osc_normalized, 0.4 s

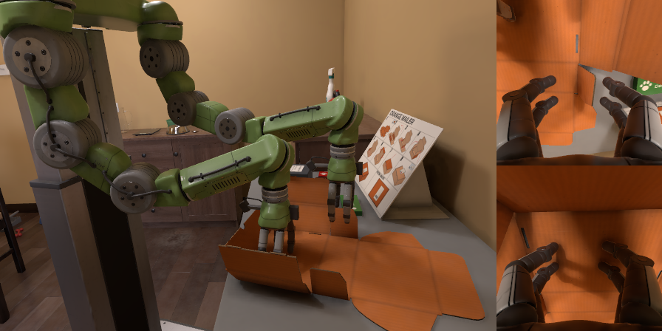R 485 -38 818, 1 0 -100, 3 100 0, 64, tips 18 -38 146, 18 42 147, -18 38 147, -18 -42 147. L 616 120 879, 0 1 -100, 2 100 1, 70, tips 18 43 146, 18 -43 146, -18 -43 146, -18 43 147. Base. Camera 685 -691 1255, -36 89 -29, 93 35 -7

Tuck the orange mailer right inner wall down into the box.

[-0.001, 0.001, -0.043, 0.000, 0.000, 0.000, 0.06, 0.000, 0.000, 0.000, 0.000, -0.014, -0.001, 0.000, 0.000, 0.000, 0.000, 0.018, -0.002, 0.000, -0.007, -0.043, -0.003, -0.004, -0.003, -0.11, 0.000, 0.000, 0.000, 0.000, 0.000, 0.000, 0.000, 0.000, 0.000, 0.000, 0.000, 0.000, -0.002, -0.001, -0.001]
